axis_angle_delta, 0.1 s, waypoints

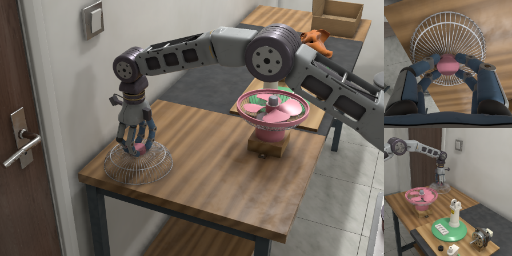R 1051 -3 61, -1 0 -100, -20 -98 0, 28, tips 19 -22 146, 18 22 146, -18 22 146, -18 -23 146. Camera 444 1005 830, 34 -78 -52, -91 -40 1

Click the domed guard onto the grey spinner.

position: 0.0 -0.1 2.1; gripper: 1.3; thumb: 0.0 1.7 -0.6; index: 0.0 -2.5 -1.0; middle: 0.0 -2.5 -1.0; ring: 0.0 2.6 -1.0
